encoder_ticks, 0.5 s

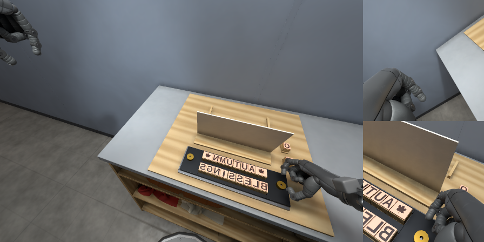R joints 58 101 -78 141 55 -31 69, 320 -278 924, 2 42 -91, 100 -5 0, 23, tips 17 20 106, 17 73 108, 6 44 73, -10 39 63, -22 39 58. L joints 151 75 -104 98 102 -94 16, 387 400 1256, 0 0 -100, -98 18 0, 26, tips 15 -19 124, 15 -75 125, 6 -44 75, -10 -40 66, -22 -39 60. Torso joints 286. Base. Head 7 42. Camera 95 10 1379, 70 9 -71, 12 -99 -1
2712,3198,1164,3655,2672,1690,2829,23,17,20,106,17,73,108,6,44,73,-10,39,63,-22,39,58,3770,2898,866,3167,3212,978,2226,26,15,-19,124,15,-75,125,6,-44,75,-10,-40,66,-22,-39,60,286,0,0,2048,2126,2529

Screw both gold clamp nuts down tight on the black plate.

2727,3170,1093,3631,2602,1706,2863,23,17,20,106,17,73,107,6,44,74,-10,40,65,-21,39,59,3741,2921,857,3200,3197,1006,2232,26,15,-19,124,15,-75,125,6,-44,75,-10,-40,66,-21,-39,59,306,0,0,2048,2126,2529
